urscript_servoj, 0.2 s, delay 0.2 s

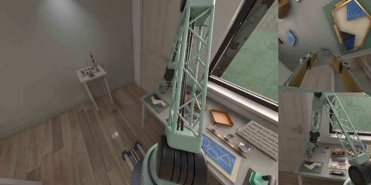R joints 48 43 122 -2 -7 -14, 537 -570 87, 25 -28 -93, 56 82 -10, 71. Torso joints 173. Base. Camera 46 162 808, 59 -43 -68, -59 -80 0
servoj([0.8456, 0.7521, 2.1372, -0.0284, -0.1289, -0.2408])
rq_move(153)
set_torso([0.173])
set_base([0.000, 0.000, 0.0000])

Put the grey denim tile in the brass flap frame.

servoj([0.8444, 0.8464, 1.8411, -0.0093, 0.3794, -0.2605])
